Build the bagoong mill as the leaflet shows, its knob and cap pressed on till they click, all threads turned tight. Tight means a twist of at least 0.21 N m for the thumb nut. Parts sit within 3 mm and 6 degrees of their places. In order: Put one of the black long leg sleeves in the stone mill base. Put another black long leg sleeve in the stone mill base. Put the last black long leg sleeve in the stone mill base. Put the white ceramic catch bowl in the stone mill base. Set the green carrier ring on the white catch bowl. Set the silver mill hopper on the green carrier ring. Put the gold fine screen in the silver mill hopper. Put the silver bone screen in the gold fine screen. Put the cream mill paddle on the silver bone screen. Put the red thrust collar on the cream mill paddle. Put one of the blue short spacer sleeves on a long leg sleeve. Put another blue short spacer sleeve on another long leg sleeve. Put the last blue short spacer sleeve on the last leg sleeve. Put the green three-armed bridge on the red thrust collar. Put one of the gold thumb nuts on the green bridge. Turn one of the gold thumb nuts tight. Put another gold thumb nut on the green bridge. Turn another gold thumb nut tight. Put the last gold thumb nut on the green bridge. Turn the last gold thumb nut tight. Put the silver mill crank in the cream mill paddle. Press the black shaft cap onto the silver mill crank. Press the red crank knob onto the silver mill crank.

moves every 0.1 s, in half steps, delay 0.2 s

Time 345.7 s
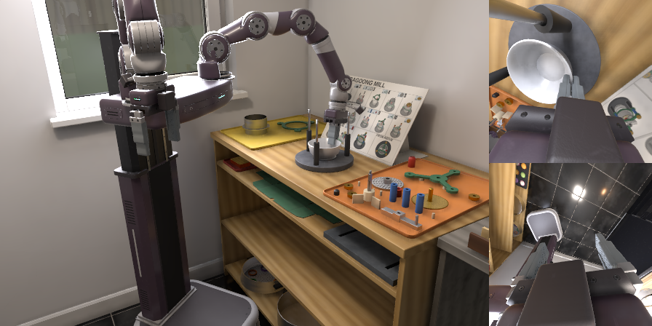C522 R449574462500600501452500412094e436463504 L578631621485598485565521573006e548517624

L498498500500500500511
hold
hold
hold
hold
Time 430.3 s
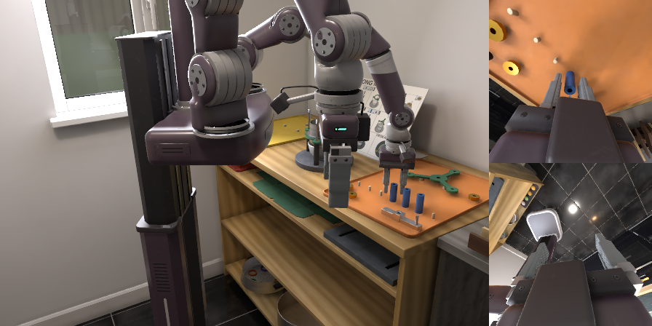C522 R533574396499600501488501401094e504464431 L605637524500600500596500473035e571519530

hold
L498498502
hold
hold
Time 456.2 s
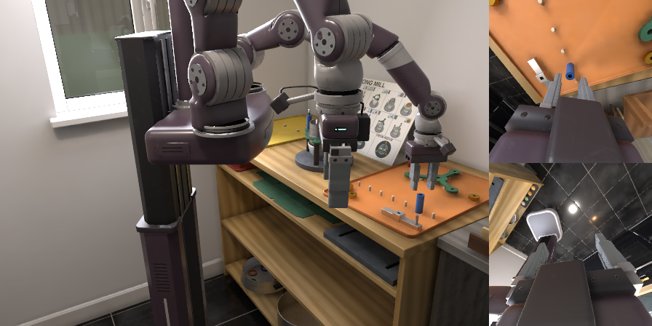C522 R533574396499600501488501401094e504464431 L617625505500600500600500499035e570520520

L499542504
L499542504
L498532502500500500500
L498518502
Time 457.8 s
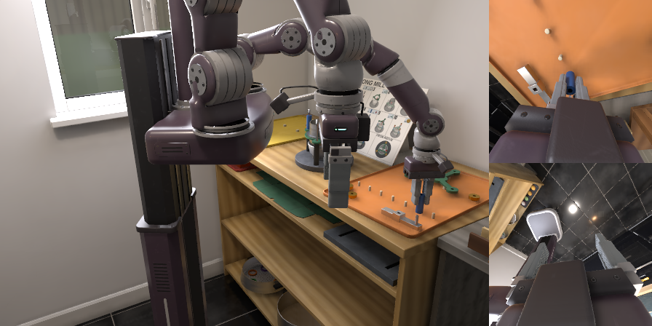C522 R533574396499600501488501401094e504464431 L617637505499600500600501499019e571531520

L491430514500502500500
L480420531
L465432555500504500500
L453448575498506502500
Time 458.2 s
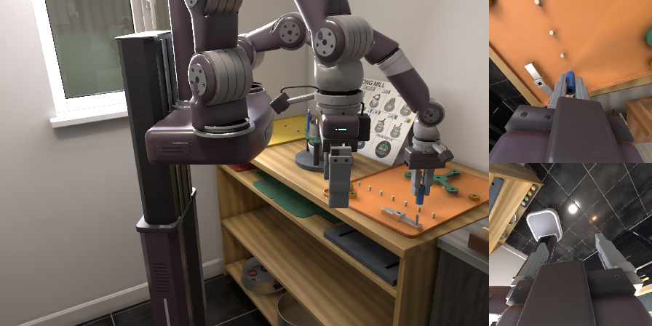C522 R533574396499600501488501401094e504464431 L616625507500600500600500499019e569517522

L447458587498506502500
L445462589500506502500
L443464588500506502500
L443464586500506502500
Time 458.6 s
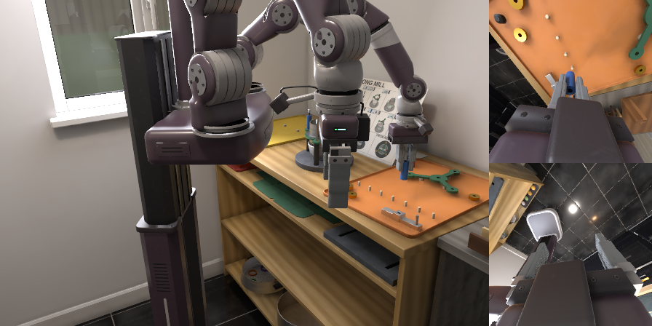C522 R533574396499600501488501401094e504464431 L606615523500600499600500494019e564500533

L444462585500504502500
L445462587500506502500
L443464590500506502500
L443464588500506502500
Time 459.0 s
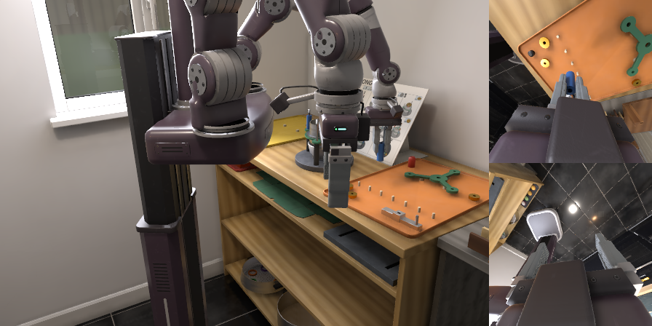C522 R533574396499600501488501401094e504464431 L595606542500600498600500491019e557489545

L444464585500506502500
L444462585498506502500
L445462587498506502500
L445464587500506502500
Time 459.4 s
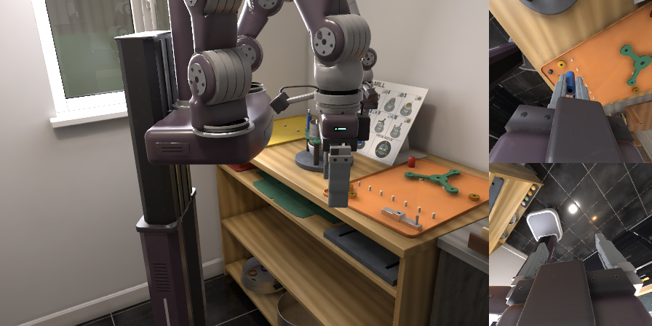C522 R533574396499600501488501401094e504464431 L583599560499600497599500486019e548480557

L444464585500506502500
L446464583500506502500
L452470572
L461476557502504502500
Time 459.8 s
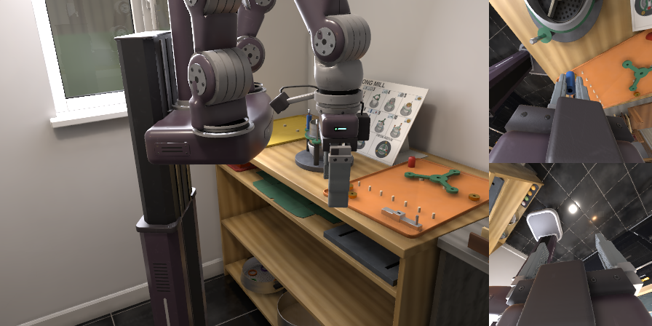C522 R533574396499600501488501401094e504464431 L570590581499600495598500481019e537474567

L474482540
L485488526
L492494512
hold
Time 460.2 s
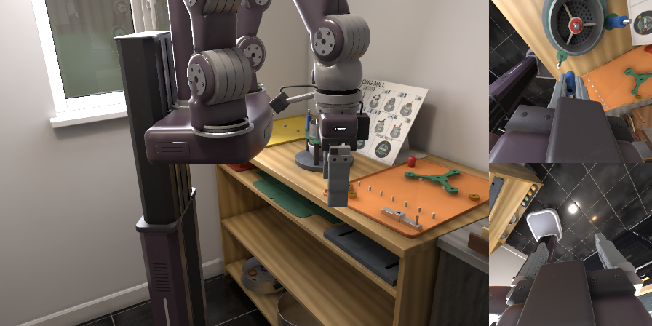C522 R533574397499600501488500401094e504464431 L564586590498600496598501479019e532472570

L498498500
hold
hold
hold
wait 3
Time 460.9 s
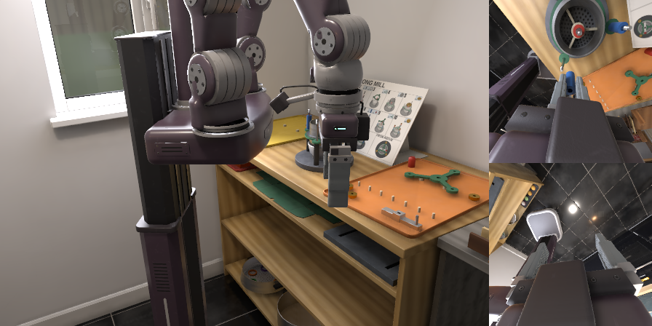C522 R533574396499600501488500401094e504464431 L563586591498600496598501479019e532472570

L498500498
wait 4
L482504502
L468510505
L472512504500502498500
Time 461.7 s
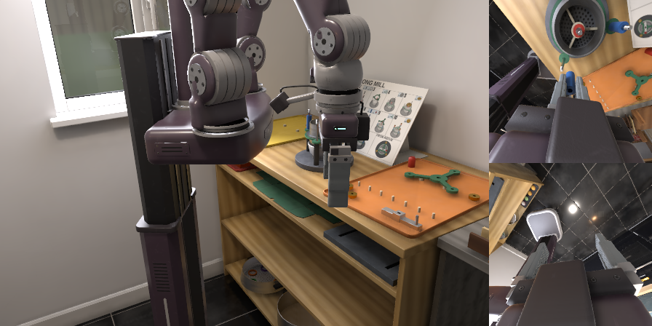C522 R533574396499600501488500401094e504464431 L563586591498600496598501479019e532472570

L482514502
L492514502
L496514501
hold
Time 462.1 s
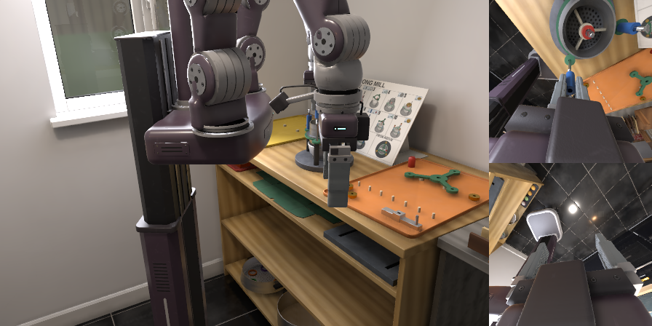C522 R533574396499600501488500401094e504464431 L558590592499600496598500478019e531473572

hold
hold
L498508500
L498518502
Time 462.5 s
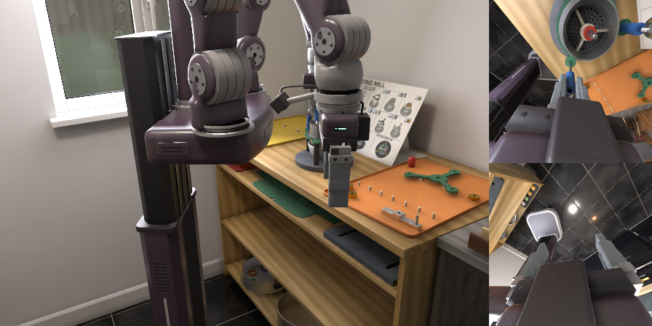C522 R533574397499600501488500401094e504464431 L558591592499600496598500478019e532474573

L500518502
L500512502
L498506502
L498502502
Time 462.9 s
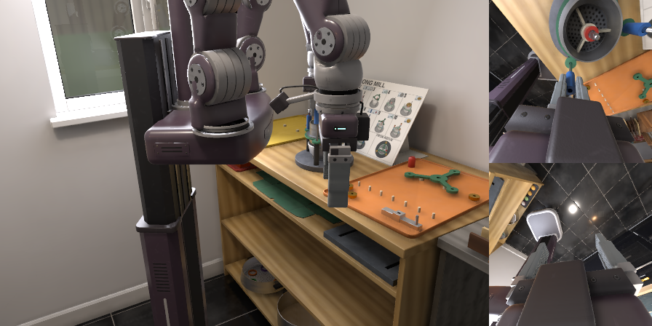C522 R533574396499600501488500401094e504464431 L558594592498600495598501478019e534476574

hold
hold
L498508500506500499500
L497518497512500498500
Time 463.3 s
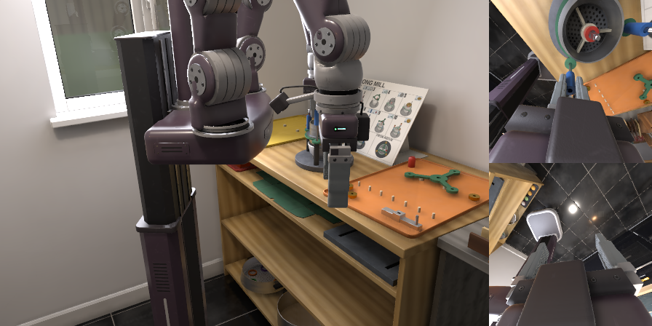C522 R533574396499600501488501401094e504464431 L558595592499600495598500478019e534476574

L497536497
L498550498
L498548500
L498536500
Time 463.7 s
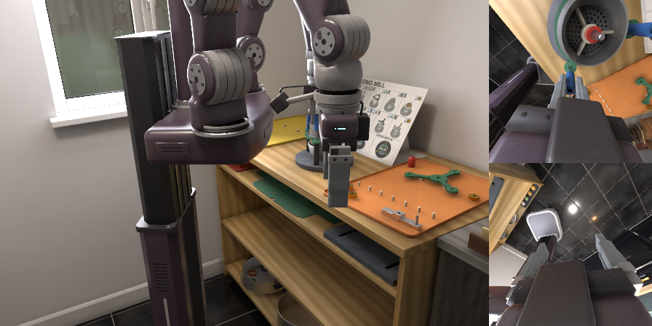C522 R533574396499600501488501401094e504464431 L558603591500600501598500478018e538481575

L498526498
L498518498
L498508498
hold
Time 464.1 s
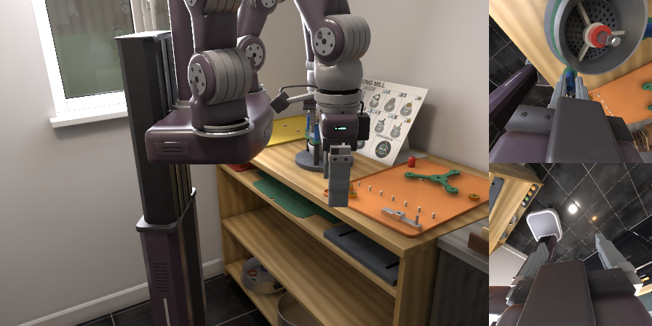C522 R533574397499600501488500401094e504464431 L558610591500600500598501478018e541486578

hold
L498500500500500500513
hold
hold
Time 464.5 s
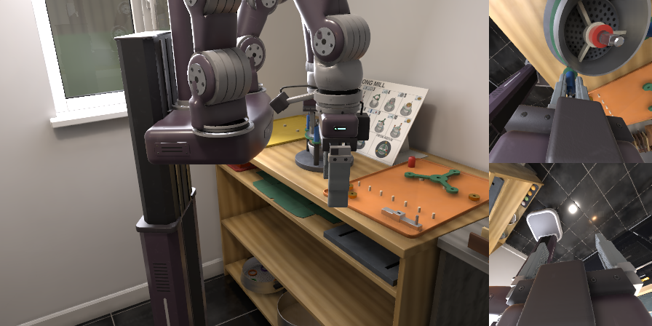C522 R533574396499600501488500401094e504464431 L558610591500600501598500478023e541486578

hold
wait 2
L500476498500496500500
L500448498500492498500
L505424497500488498500
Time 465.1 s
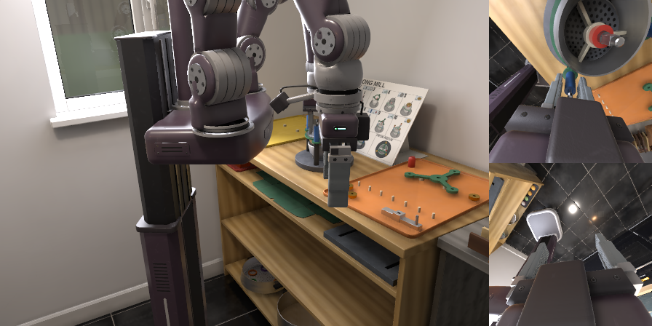C522 R533574397499600500488500401094e504464431 L558608591499600501598501479031e540485577

L517414492497482497500
L547438482495470495500
L575474470494458493503
L591512466492456493500
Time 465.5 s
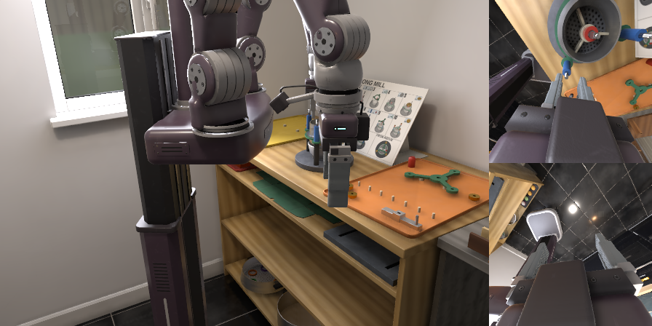C522 R533574396500600501488500401094e504464431 L563592589503600499600497495031e534475570

L595540466492460493500
L593550466492462493500
L589550465492462493500
L588552463492460491500
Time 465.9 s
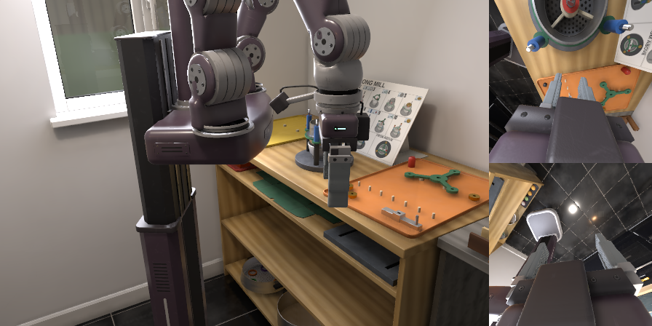C522 R533574397499600500488500401094e504464431 L586600581507600496595494530034e546482568

L588550463492460491500
L591550464490462492500
L591552464491462494500
L589552465491462494500
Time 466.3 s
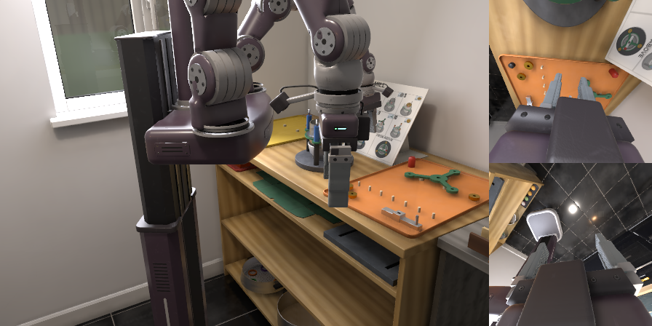C522 R533574396499600501488500401094e504464431 L606611573513599493582494557034e559496566

L589550465490462492500
L589550465490462492500
L585548466489464494500
L573542470491468496500
